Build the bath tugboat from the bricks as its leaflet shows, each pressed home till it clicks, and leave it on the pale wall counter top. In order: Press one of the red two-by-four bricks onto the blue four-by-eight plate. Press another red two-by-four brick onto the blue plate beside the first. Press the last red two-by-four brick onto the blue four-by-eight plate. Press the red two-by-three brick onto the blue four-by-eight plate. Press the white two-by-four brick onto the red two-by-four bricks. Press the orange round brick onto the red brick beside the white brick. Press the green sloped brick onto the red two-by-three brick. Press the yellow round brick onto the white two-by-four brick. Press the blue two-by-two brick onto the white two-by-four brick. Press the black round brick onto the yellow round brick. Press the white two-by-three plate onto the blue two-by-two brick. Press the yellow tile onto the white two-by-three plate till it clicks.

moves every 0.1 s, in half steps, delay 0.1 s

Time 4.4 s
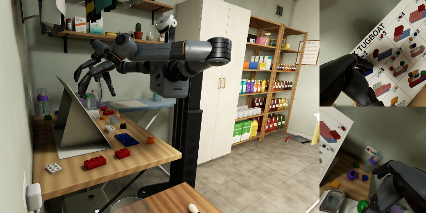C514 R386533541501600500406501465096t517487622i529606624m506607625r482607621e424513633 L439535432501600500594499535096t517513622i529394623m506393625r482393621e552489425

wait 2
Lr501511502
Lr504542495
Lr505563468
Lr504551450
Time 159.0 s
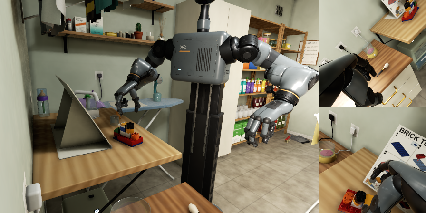C514 R469551441517597485425502434043t517506620i527586621m506544575r487540566e467542545 L581557386500600500593500538041t517482623i526424624m506425624r487460567e664510459

R522464486e549540443
R514474489e527520457
R505486495
hold
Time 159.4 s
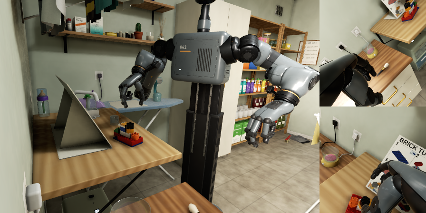C514 R473544438516597485425502434043t517506619i527587621m506544575r487540566e474548536 L581557386500600500593500538041t517482623i526424624m506425624r487460567e664510459

hold
hold
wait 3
R502500500
hold
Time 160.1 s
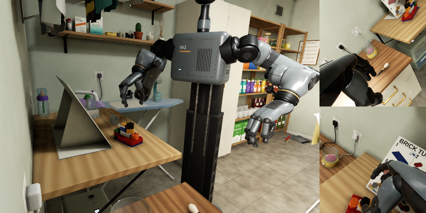C514 R473544438516598485425502434043t517506619i527587621m506544575r487540566e474548535 L581557386500600500593500538041t517482623i526424624m506425624r487460567e664510459

hold
R486510498502500502500
R469522497505500505500
R446540495510500510500
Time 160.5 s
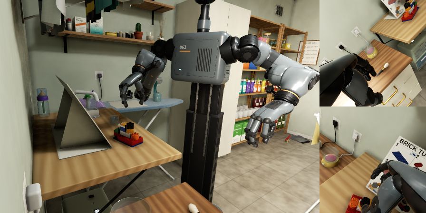C514 R472546438515598486425502434043t517506619i527587621m506544575r487540566e474548536 L581557386500600500593500538041t517482623i526424624m506425624r487460567e664510459

R432552494513500514500
R440556494512500512500
R459556497508500509500
R480548499
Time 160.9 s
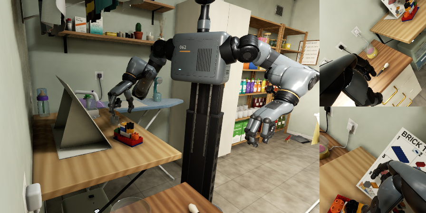C514 R459557437507600495425502434043t517506619i527587621m506544575r487540566e470546539 L581557386500600500593500538041t517482623i526424624m506425624r487460567e664510459

R494538501500500502500
R498528500
R498522500
R500518500
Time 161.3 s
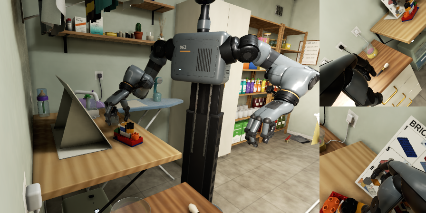C514 R457565437505600496425501434043t517506619i527587621m506544575r487540566e471546541 L581557386500600500593500538041t517482623i526424624m506425624r487460567e664510459

R500514500
R500516502
R500520500
hold
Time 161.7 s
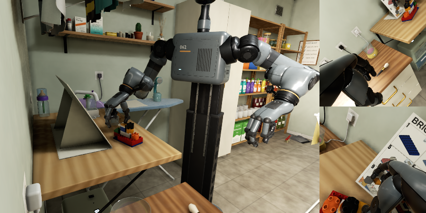C514 R457566437506600495425501434042t517506619i527587621m506544575r487540566e472546541 L582557387500600500593500538041t517482623i526424624m506425624r487460567e664510459

hold
R498510500t501499501
R498498500
R498484500e492496499
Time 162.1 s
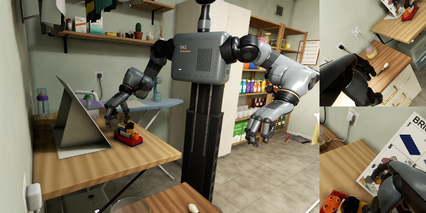C514 R457566437506600496425502434042t517506619i527587621m506544575r487540566e472546541 L582557386500600500593500538041t517482623i526424624m506425624r487460567e664510459

R500472500t500499501
R502478502
hold
R500498500t500501499
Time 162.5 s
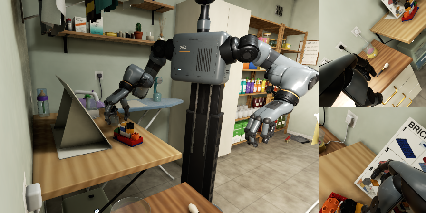C514 R457562437505600496425501434044t517505620i527587621m506544575r487540566e470545540 L581557386500600500593500538041t517482623i526424624m506425624r487460567e664510459

hold
hold
hold
R502486500
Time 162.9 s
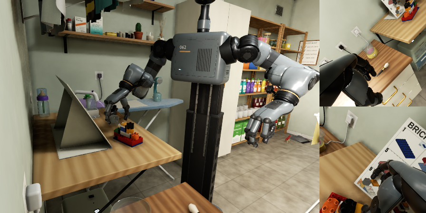C514 R457562437505600496425501434043t517506619i527587621m506544575r487540566e470545540 L581557386500600500593500538041t517482623i526424624m506425624r487460567e664510459

R506470501500500498500
R523454502495500495500
R541442503492500491500
R558442506490500490500
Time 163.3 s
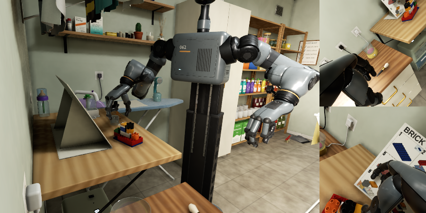C514 R460555437508599493425501434043t517506619i527587621m506544575r487540566e471546537 L581557386500600500593500538041t517482623i526424624m506425624r487460567e664510459

R564452507488500488500
R550466506490502490500
R533478502495500493500
R514490500
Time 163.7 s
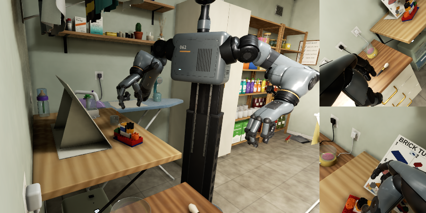C514 R473545438516598485425502434043t517506619i527587621m506544575r487540566e475548535 L582557386500600500593500538041t517482623i526424624m506425624r487460567e664510459

hold
hold
hold
hold
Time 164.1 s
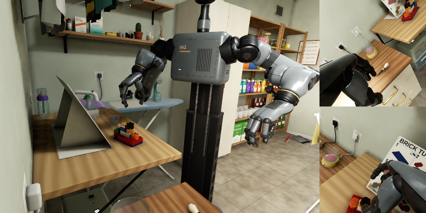C514 R473544438517597485425503434043t517506619i527587621m506544575r487540566e475548535 L581557386500600500593500538041t517482623i526424624m506425624r487460567e664510459

hold
hold
hold
hold
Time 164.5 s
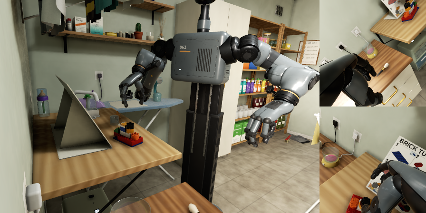C514 R473544438517597485425503434043t517506619i527587621m506544575r487540566e475548535 L581557386500600500593500538041t517482623i526424624m506425624r487460567e664510459

hold
hold
hold
hold
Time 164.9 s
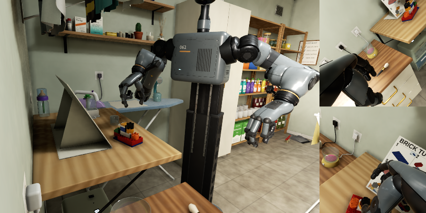C514 R474544438517597485425503434043t517506619i527587621m506544575r487540566e475548535 L581557386500600500593500538041t517482623i526424624m506425624r487460567e664510459

done
